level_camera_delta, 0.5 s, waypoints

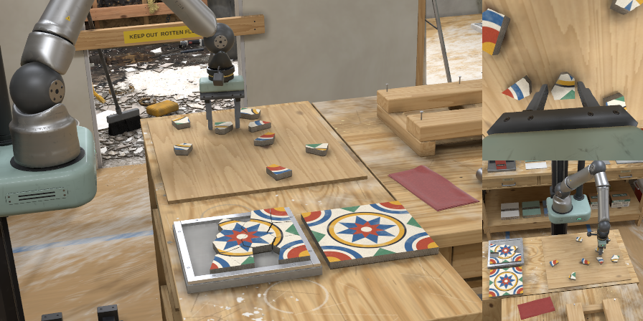R -80 694 1945, 0 100 0, -100 0 -5, 58. Base. Camera 723, -2 38 92, 100 5 0

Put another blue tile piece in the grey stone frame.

R500500500500500500476 B500500500
